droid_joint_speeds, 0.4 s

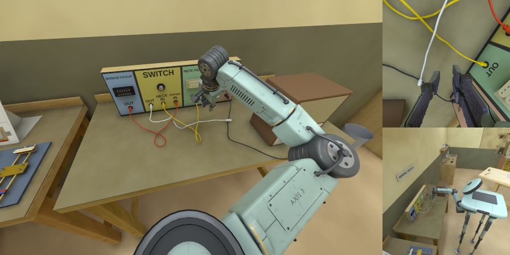R joints 65 93 -67 111 81 -97 101, 754 -100 106, 40 -8 -91, 77 56 29, 25. Torso joints 606. Base. Head -2 45. Camera 237 -3 479, 71 -2 -70, -3 -100 0

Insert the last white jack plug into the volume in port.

[0.00, 0.34, -0.45, -0.68, 0.55, -0.14, 0.18, 0.79, 0.004, 0.000, 0.000, 0.000, 0.00, 0.00]
